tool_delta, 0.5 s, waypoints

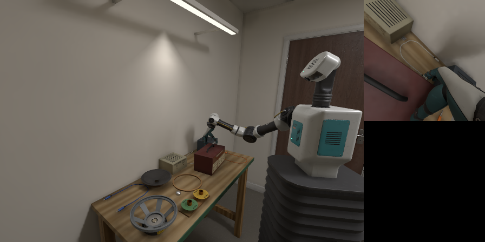R 247 491 1339, 35 91 -23, -76 42 49, 96, tips 15 -12 123, 21 106 124, 4 106 125, -13 107 122, -28 104 102. Base. Camera 646, 0 22 98, 100 0 0

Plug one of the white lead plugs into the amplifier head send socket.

R497478518500501504500t500500500 B500500501
